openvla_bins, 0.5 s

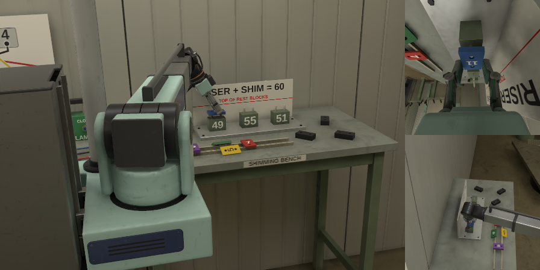R 56 -102 1730, 52 77 38, -20 -32 93, 39. Base. Camera 578, -4 -94 -33

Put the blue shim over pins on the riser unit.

128 135 130 128 128 128 1 128 128 128
